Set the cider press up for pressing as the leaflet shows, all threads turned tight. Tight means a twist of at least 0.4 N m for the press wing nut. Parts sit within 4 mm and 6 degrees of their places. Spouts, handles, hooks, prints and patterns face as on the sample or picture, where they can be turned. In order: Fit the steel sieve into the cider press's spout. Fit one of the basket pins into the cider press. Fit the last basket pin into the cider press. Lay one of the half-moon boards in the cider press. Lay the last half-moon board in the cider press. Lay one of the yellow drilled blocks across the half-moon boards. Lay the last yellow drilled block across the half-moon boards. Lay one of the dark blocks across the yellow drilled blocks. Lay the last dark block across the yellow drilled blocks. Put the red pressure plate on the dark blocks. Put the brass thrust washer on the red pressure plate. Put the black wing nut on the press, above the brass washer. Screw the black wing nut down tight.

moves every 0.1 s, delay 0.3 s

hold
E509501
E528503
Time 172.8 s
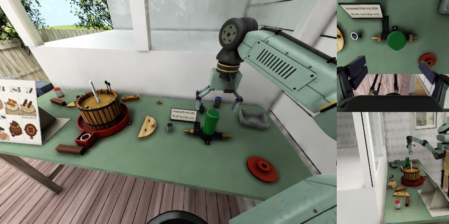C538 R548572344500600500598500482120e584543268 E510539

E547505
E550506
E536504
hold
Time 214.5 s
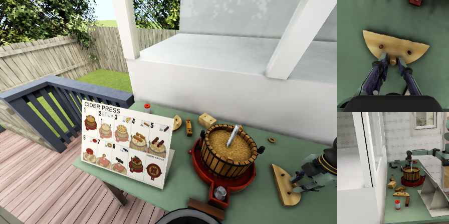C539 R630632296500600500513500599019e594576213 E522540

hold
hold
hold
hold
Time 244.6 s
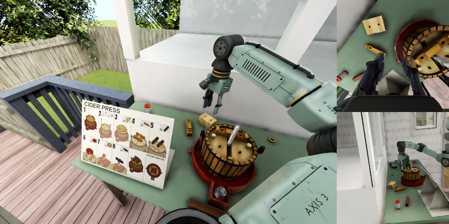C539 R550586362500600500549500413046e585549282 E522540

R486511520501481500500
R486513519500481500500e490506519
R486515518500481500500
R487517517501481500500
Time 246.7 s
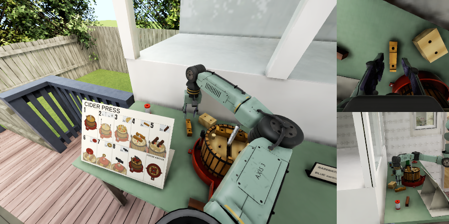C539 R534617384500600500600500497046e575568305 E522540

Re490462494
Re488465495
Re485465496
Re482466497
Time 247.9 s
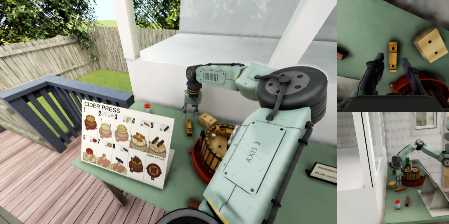C539 R534617384500600500600500497046e563534301 E522540

R501523501500501500500e513524505
R501525500e514526504
R500525500e512525504
R500522500e511525503
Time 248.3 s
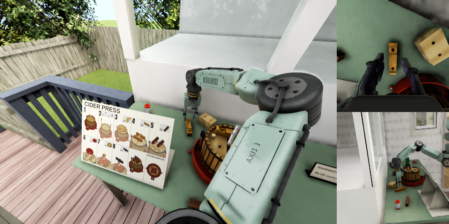C539 R534622384500600500600500497046e564538302 E522540

R500518500e510523502
R500513500e508518500
R500508500e505513501
R500505500
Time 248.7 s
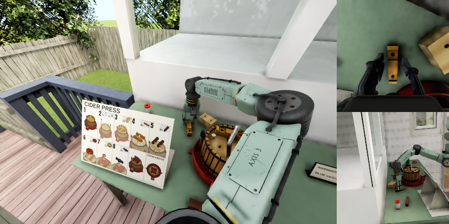C539 R534633384500600500600500496046e570551304 E522540

hold
hold
hold
R500500500500500500469
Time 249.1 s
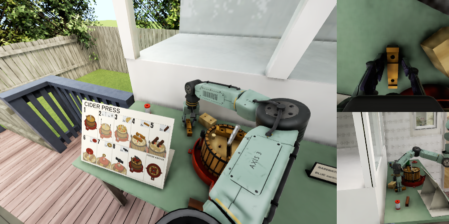C539 R534635384500600500600500496046e572554304 E522540

hold
hold
hold
hold
hold
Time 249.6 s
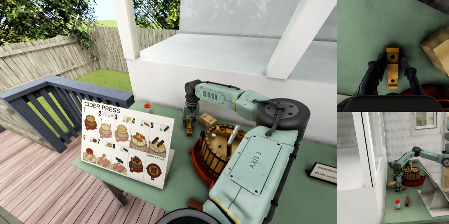C539 R534635384500600500600500496036e572554304 E522540

hold
hold
hold
hold
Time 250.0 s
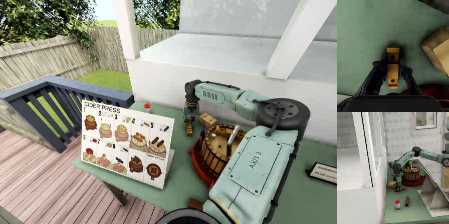C539 R534635384500600500600500496026e572554304 E522540

R500494500
R500488500500499500500
R500480500500497500500
R500472499500494500500e502495495
R500461496500489500500e505495492
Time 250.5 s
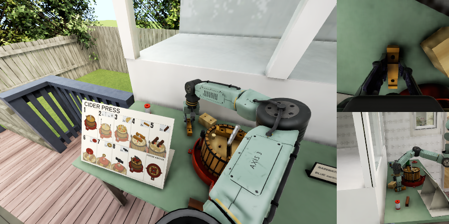C539 R534634384500600500600500496025e572554304 E522540

R500454492500486500500e506497492
R501451487500484500500e507495490
R501451482499483500500e506489486
R501454475499483500500e509490483
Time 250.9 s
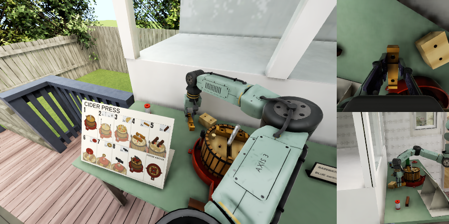C539 R534620383500600500600500509025e573552302 E522540

R501458468499483500500e513496480
R503463461499482500500
R503469456499482500500
R503476452499483500500
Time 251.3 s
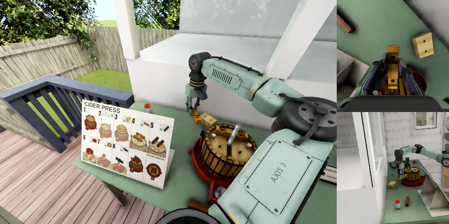C539 R535600374500600501595500532025e576548296 E522540

R503480449499483500500e516494463
R505482449499483500500e515496462
R508482449499482500500e513494459
R513483452498483500500e512497459
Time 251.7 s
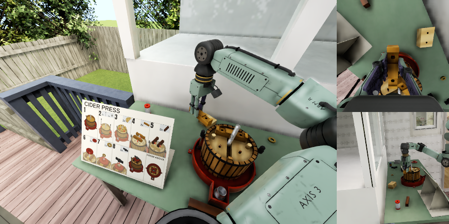C539 R536587355500600501583499555025e583546283 E522540

R517484455498484500500e511502461
R522486462499485500500e511509466
R526489470499486500500e507505466
R526495478499488500500e503500468
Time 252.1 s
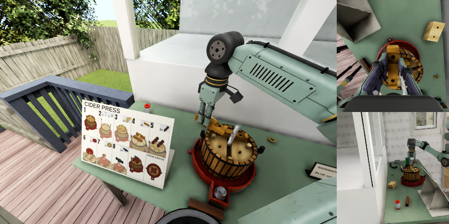C539 R541579332501600501565499576025e590545261 E522540

R524502484499490500500e503502472
R520513488499491500500e502501475
R516522492499491500500e502504479
R510527495500491500500e504512487
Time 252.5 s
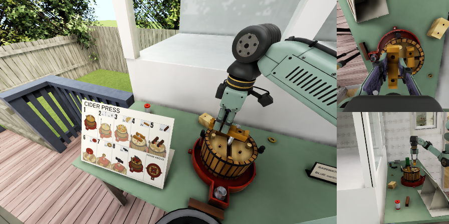C539 R550576323500600501551499586025e592546250 E522540

R505528497500492500500e506517493
R502523499500495500500
R501516499
R500508500
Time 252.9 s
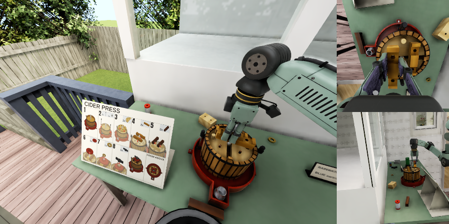C539 R556585319500600500539500592025e594549242 E522540

hold
hold
hold
R500502499
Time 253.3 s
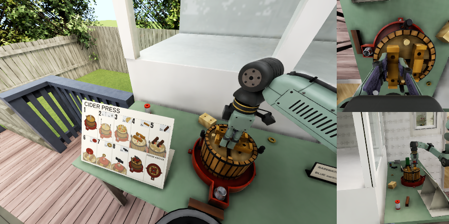C539 R557591319500600500536500593025e595554241 E522540

R501504499
R501507499
R500508500
R500508500
R500508500
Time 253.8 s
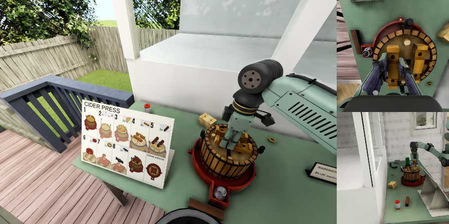C539 R557593319500600500536500593025e596555241 E522540

R500508500
R500506500
R500503500
hold
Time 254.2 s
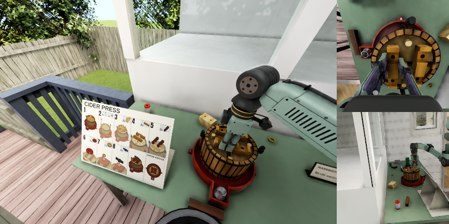C539 R557596319500600500536500593025e596557241 E522540

hold
R500500500500500500510
hold
hold
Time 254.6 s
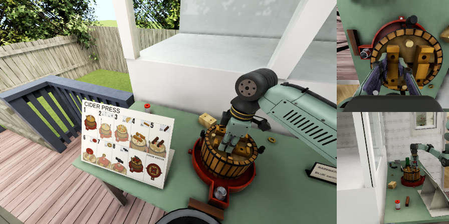C539 R557597319500600500536500593025e596557241 E522540

hold
hold
hold
R500495500
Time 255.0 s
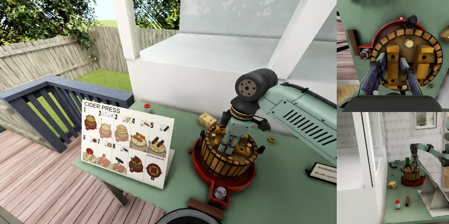C539 R557597319500600500536500593036e596557241 E522540

R500488500e498492499
R500479501500501500500e497487499
R499473502e496485503
R497473507500501500500e495484509
R495476512500501500500
R493483519500501500500
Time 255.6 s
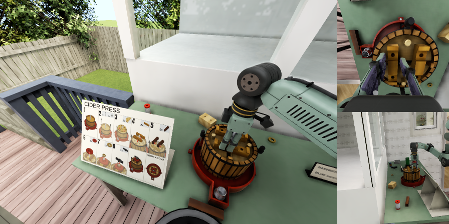C539 R557591319500600500537500593036e595553241 E522540

R490492526500502500510
R486504534500502500500
R481511541500502500500e492493540
R476517542500502500500e490495543
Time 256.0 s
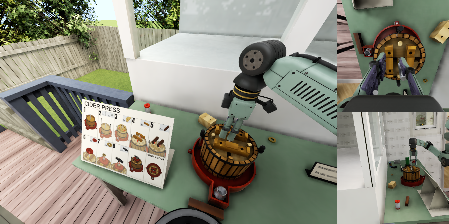C539 R554582325500600500539500592036e593547250 E522540

R472519540501503500500e489498543
R467521538501503500500e487501543
R464521535501503500500e485501541
R461521532501503500500e483503541
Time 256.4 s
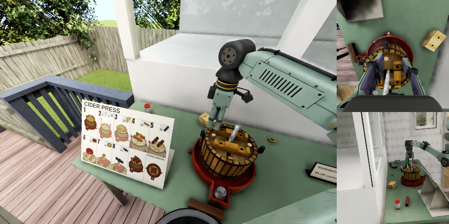C539 R547586340500600499541501591046e590545264 E522540

R458521530501503500500e481504541
R456522528501502500500e478504540
R456521526501502500500e476505538
R456521526501503500500e474507538
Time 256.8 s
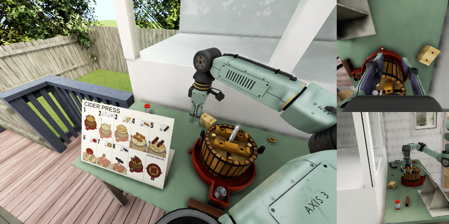C539 R533595355500600499545501589046e584546282 E522540

R456521525501503500500e473508536
R456521525501503501500e470508535
R456520525e468511534
R455521525500502501500e466513533
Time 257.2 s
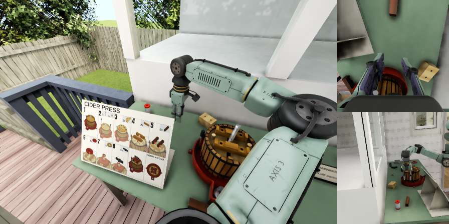C539 R514604367501600499549500587046e573548299 E522540

R456521525500503500500e463513531
R456521526501503500500e461513529
R456521525501503500500e460514526
R463518521e465512520
